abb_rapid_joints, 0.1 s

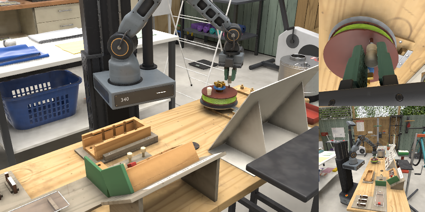R joints -56 30 102 0 48 103, 321 382 123, 0 1 -100, 73 68 1, 17. Torso joints 499. Base. Camera 1476 -488 630, -83 38 -41, 43 90 -2
MoveAbsJ [-55.6,29.8,102.1,0.1,47.8,102.9], vmax, fine, tool0;
g_MoveTo 17.4;
Set_torso [499.3];
Set_base [0.0,0.0,0.0];

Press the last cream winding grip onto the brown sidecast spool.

MoveAbsJ [-55.6,30.8,102.3,0.0,46.5,102.9], vmax, fine, tool0;
g_MoveTo 0.4;
Set_base [0.2,0.0,0.0];
